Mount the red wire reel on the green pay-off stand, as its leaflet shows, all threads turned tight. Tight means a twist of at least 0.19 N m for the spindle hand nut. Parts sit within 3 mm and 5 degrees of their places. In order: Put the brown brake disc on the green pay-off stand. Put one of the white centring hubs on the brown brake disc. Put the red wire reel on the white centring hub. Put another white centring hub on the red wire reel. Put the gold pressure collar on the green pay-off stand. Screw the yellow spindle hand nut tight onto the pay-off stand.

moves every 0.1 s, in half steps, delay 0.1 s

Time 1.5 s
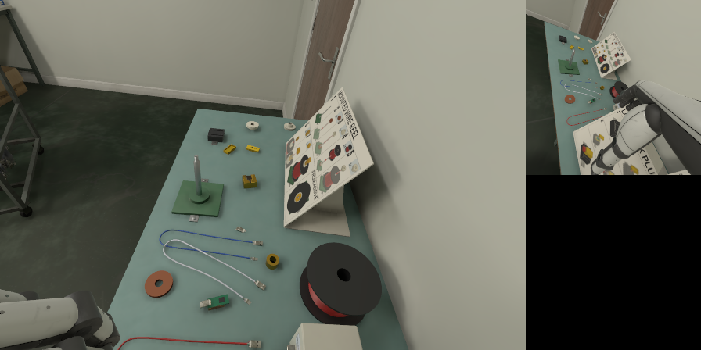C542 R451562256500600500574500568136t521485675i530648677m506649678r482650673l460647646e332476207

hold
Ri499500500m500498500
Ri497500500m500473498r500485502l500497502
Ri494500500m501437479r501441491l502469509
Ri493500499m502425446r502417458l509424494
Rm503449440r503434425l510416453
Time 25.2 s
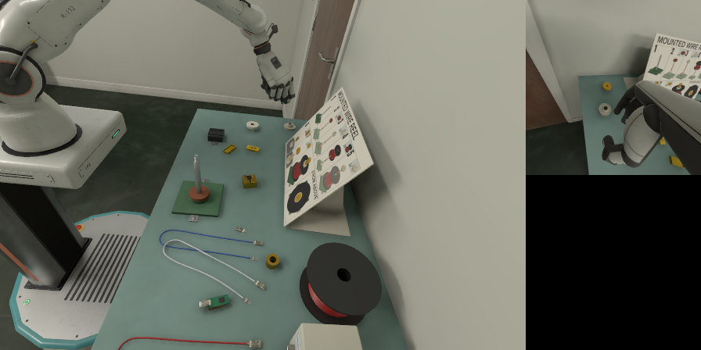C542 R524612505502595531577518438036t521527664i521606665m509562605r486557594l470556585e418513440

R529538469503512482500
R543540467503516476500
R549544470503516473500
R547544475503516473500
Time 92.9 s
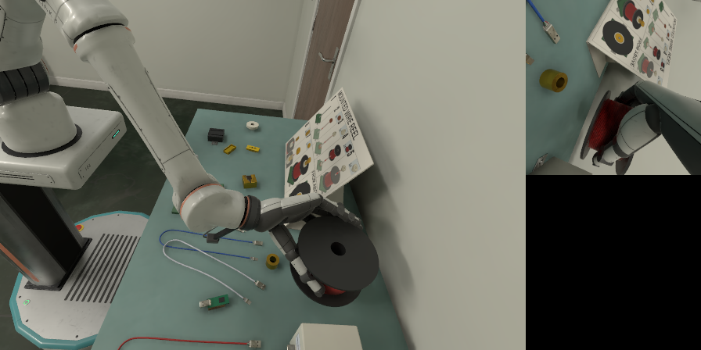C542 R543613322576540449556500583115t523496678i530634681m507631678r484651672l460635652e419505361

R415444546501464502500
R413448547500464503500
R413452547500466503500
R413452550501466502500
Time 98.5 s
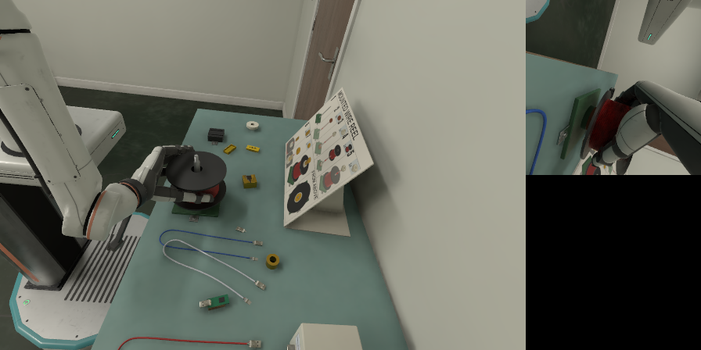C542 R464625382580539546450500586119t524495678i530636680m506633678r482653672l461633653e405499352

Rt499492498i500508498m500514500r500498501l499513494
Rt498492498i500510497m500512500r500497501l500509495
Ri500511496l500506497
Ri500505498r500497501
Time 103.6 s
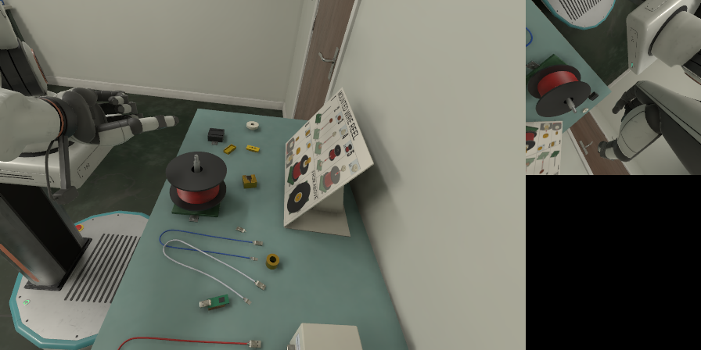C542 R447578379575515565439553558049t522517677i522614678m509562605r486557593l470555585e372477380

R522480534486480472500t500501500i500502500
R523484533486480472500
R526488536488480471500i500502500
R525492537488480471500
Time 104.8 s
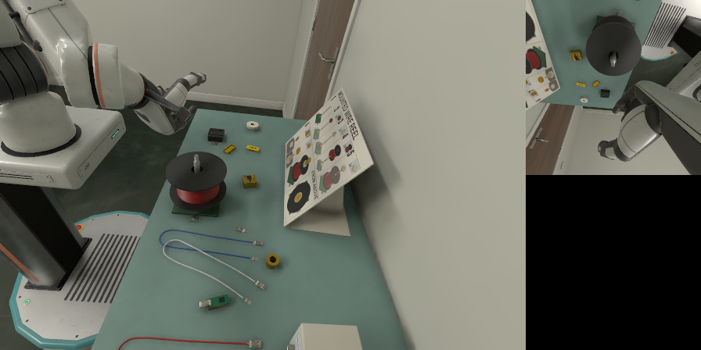C542 R462573405538499592473595512049t522518677i522615678m509562606r486557594l469555584e373476387

R527508537489480472500
R527508537489478472500
R527508537490480474500
R527508537490480474500
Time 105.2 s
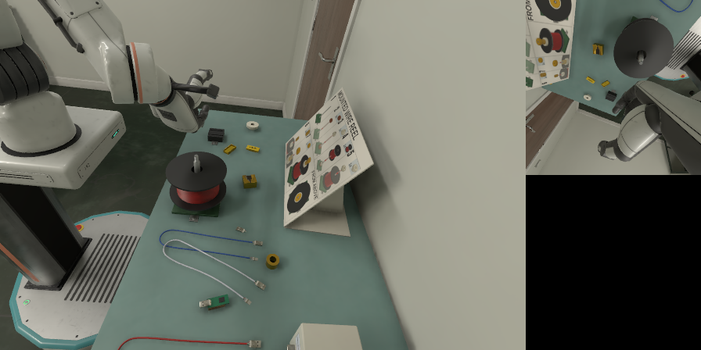C542 R468574414521500598493600502049t522518677i522615678m509562606r486557594l469555584e378477387

R526510538489478472500
R527512537489478472500
R527512537489480472500
R527512537490480474500
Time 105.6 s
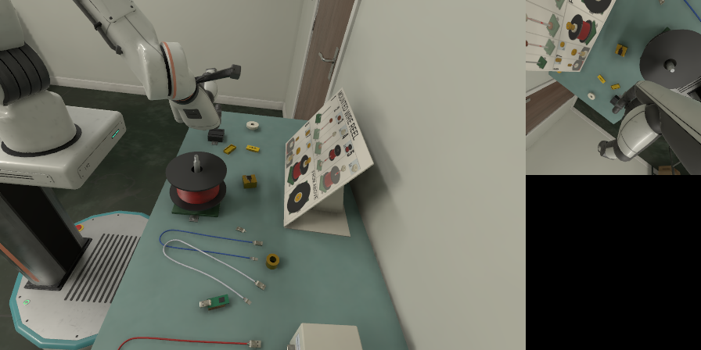C542 R473577422504504600514599495049t522518677i522615678m509562606r486557594l469555584e383478387

R526514538490478474500
R526514538490478471500
R526514538490478471500
R526514538492478473500
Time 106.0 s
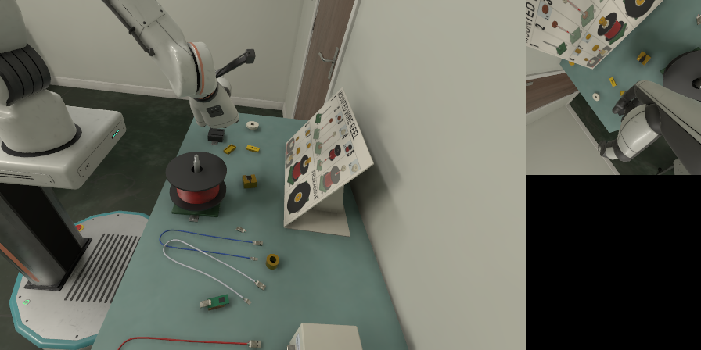C542 R478580431488512599536593493049t522518677i522615678m509562606r486557594l469555584e389480388

R525516537492478473500
R525516537492478473500
R523516538492478473500
R523516538492478473500
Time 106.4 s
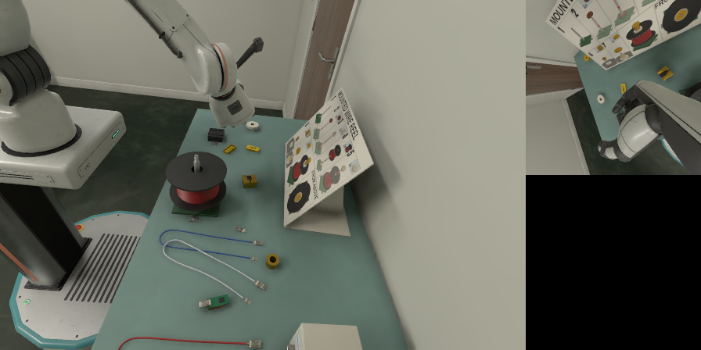C542 R483585440473522594555583496049t522518677i522615678m509562606r486557594l469555584e396482390

R522518537492478473500
R523518535492478473500
R522520537492478473500
R522520537492478473500
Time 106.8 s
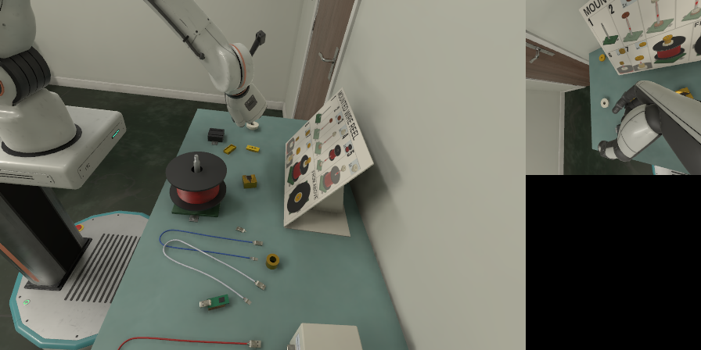C542 R488589448462534586571570504049t522518677i522615678m509562606r486557594l469555584e402485392

R520520538493478474500
R520520538493478474500
R520520538493478471500
R519522537493478471500
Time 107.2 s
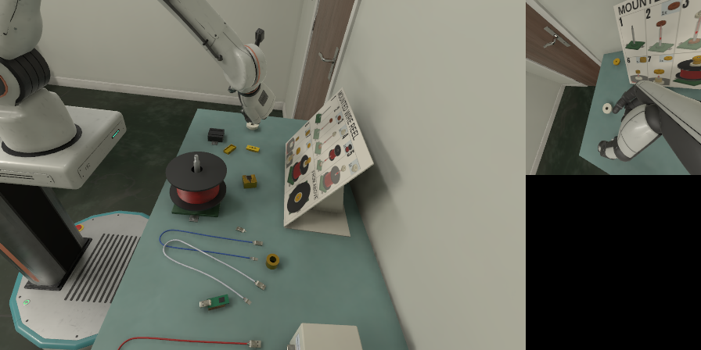C542 R492595456455547576582555515049t522518677i522615678m509562606r486557594l469555584e408488396

R516522536493478474500
R516524536493476474500
R518524535493476471500
R516526536493478471500
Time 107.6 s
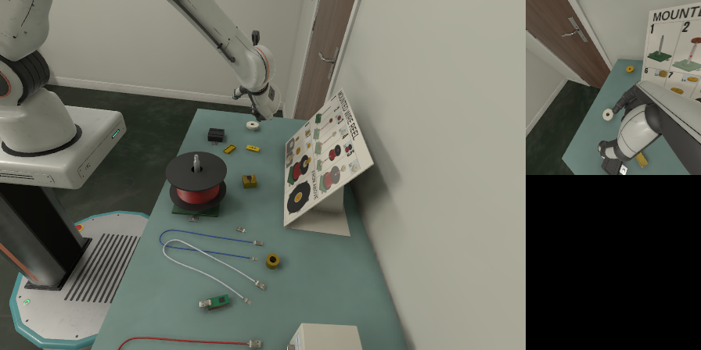C542 R497601464452561563588539529049t522518677i522615678m509562606r486557594l469555584e413492400

R513526533495478473500
R513528533495476473500
R513528533495476473500
R512530535493476471500
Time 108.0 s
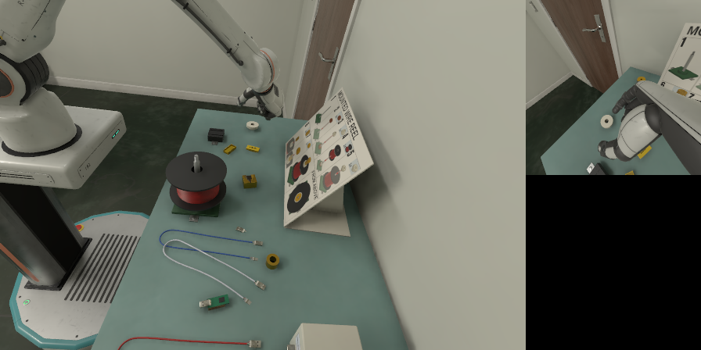C542 R500608471455573551587522544049t522518677i522615678m509562606r486557594l469555584e418496404

R509532535493478471500
R508538533495478473500
R508548536496478474500
R509562540494478476500
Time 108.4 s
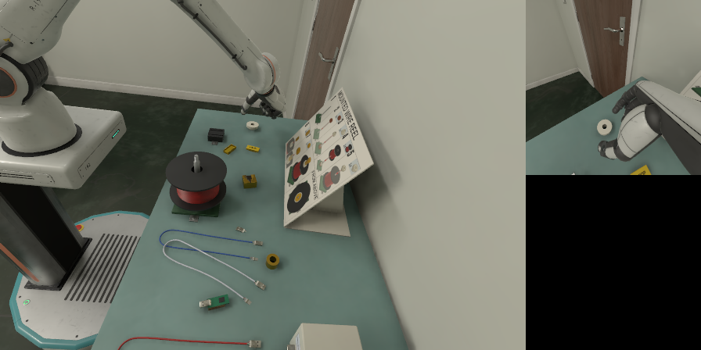C542 R503617479463584540580508559049t522518677i522615678m509562606r486557594l469555584e422500409

R503566537496484480500
R499554523498492489500
R495536510500498494500
hold
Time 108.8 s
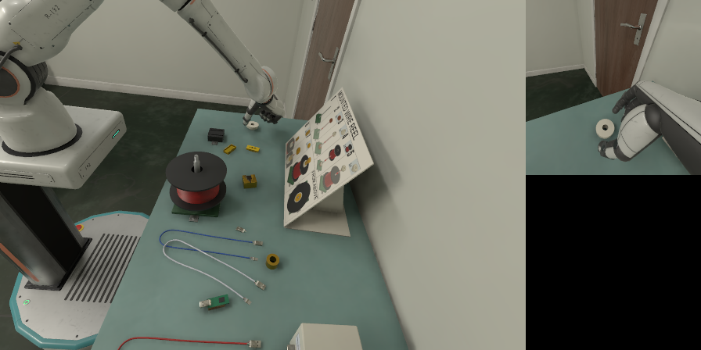C542 R505630486469589533573501568049t522518677i522615678m509562606r486557594l469555584e427508415

R497500497
hold
hold
hold
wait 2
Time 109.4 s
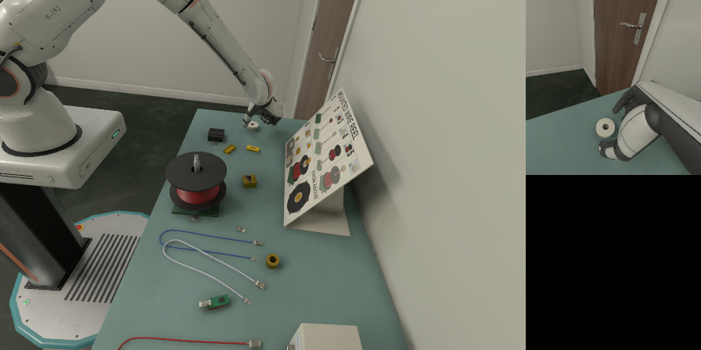C542 R504631486469589534574500567049t522518677i522615678m509562606r486557594l469555584e428508415

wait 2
R496510501t500503498i500495495
R492524507t500505494
R488538513t500505493i500494491
R485540516t500502497i500496491
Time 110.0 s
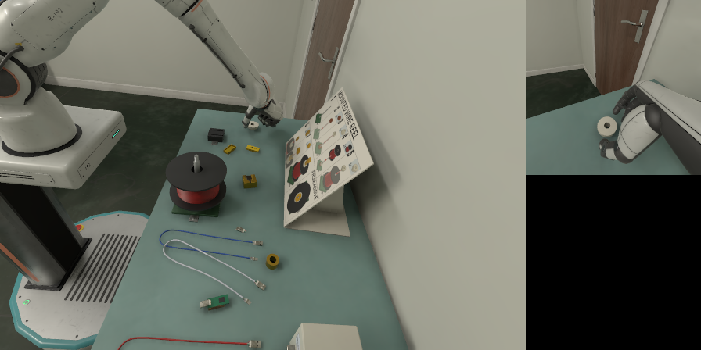C542 R504634487469589534574500567041t522523673i522610673m509562606r486557594l469555584e429510416

R485534513t500497504i501496491
R490522506i501496491
R493512501t499499501i501496492
Rt499503494i501496495
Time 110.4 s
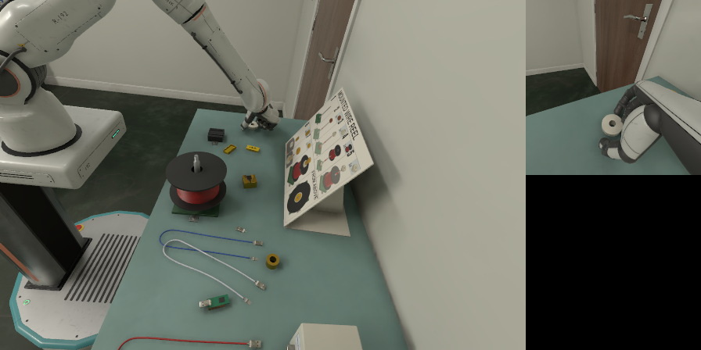C542 R502639489469589533574500567037t524523674i523603660m509562606r486557594l469555584e430513418

Rt498505487i501496498
Rt498505489i500496500
Rt499504491i501495500
Rt501504492i501495500
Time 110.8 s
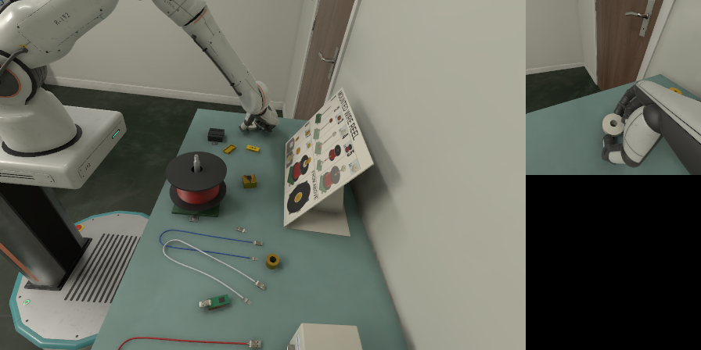C542 R501642490469589533574501567030t522528661i524598657m509562606r486557594l469555584e431514419

Rt500502500i500499499m500500499
Rt499502503i500496498m500500497r500500498l501500498
Rt500506503i501494497m500499495r500500496l501501496
Rt501508500i501494498m500500495r500500496
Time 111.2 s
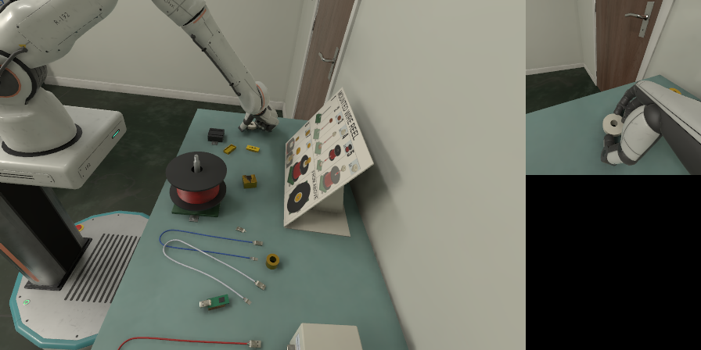C542 R501642490469589534574500567028t522529661i524596656m509562604r486557593l470555583e431513419

Rt501509497i501493498m500500495r500500496l501501496
Rt502508495m500500495r500500496l501501497
Rm500500496r500501496l501501497
Rt501508497m500500496r500501496l500501497
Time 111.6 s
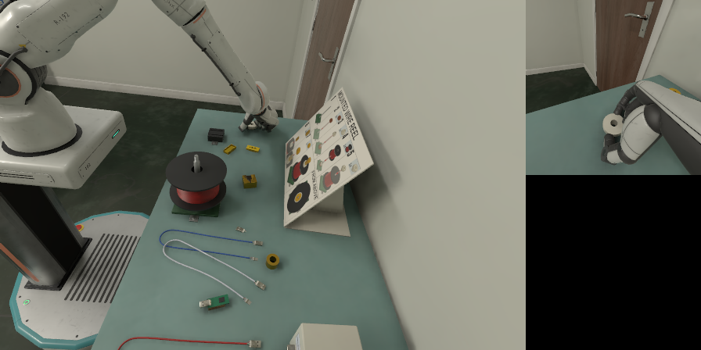C542 R501641490469589534574500567027t522530659i524595656m509561597r486557587l470557578e431513418

Rm500500496r500501496l500501497
Rm500500496r500501496l500501497
R499496498m500501497r499501496l500501497
R499482498
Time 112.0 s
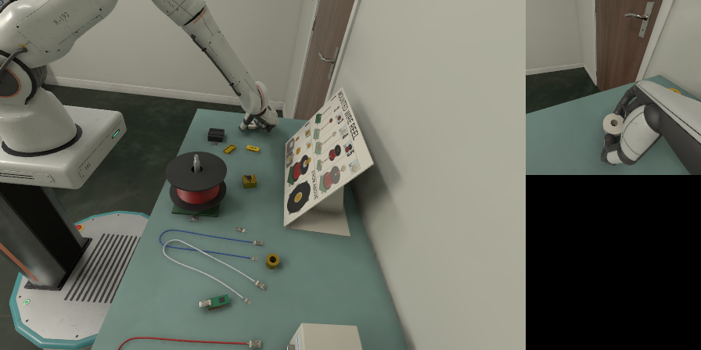C542 R501641490469589534574500567027t522530659i524595656m509562592r486559582l469558574e431513418

R498466494m500502498r499502498
R494454478
R490448458
R484442437
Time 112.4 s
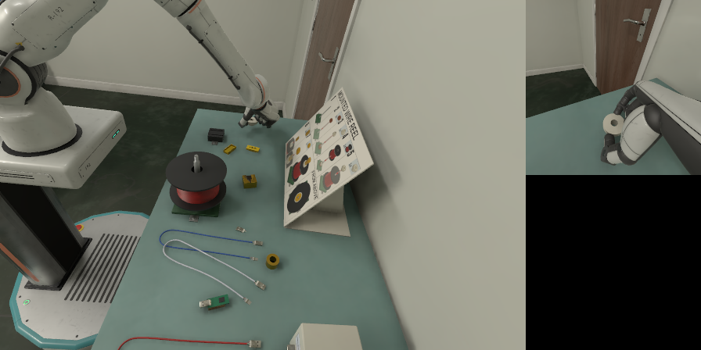C542 R501634487470589534574500567028t522530659i524595656m509564589r485560580l469559573e428509417

R478436421
R474438413
R473442412
R472446410
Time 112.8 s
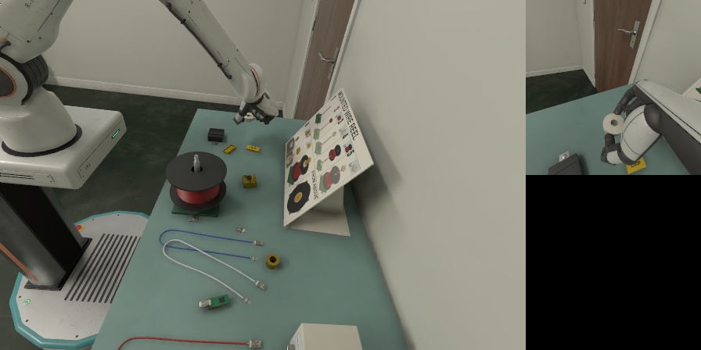C542 R496621470471589534575499567028t522530659i524595656m509564589r485560580l469559573e420498408

R472448408
R471448406
R469452407
R468454406
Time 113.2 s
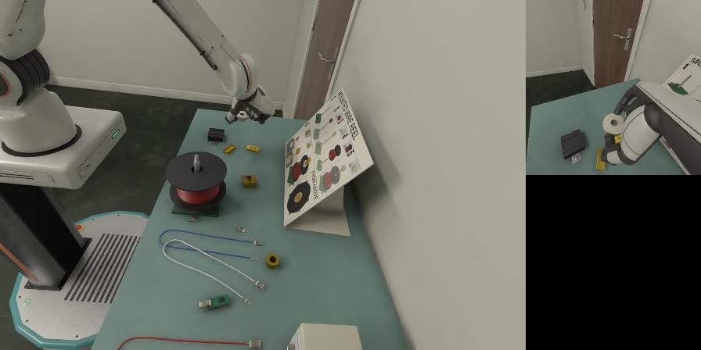C542 R491610450471589534575499567028t522530659i524595656m509564589r485560580l469559573e410490399

R466456407
R465458406
R464460404
R462462403t501507499i501493497r500501499
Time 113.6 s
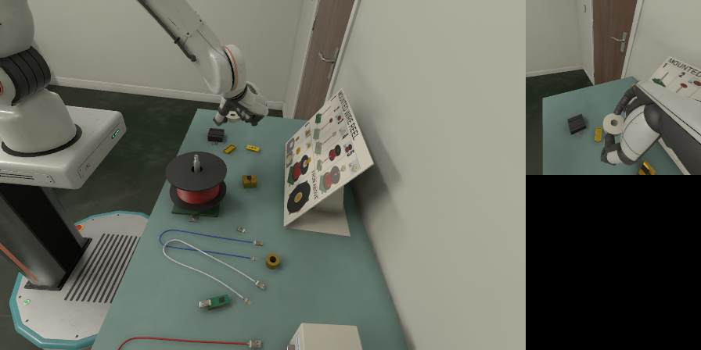C542 R483601430471589534575499567028t522530659i524595656m509564589r485560580l469559573e400484392

R462466403
R461470401
R461472401
R458476401
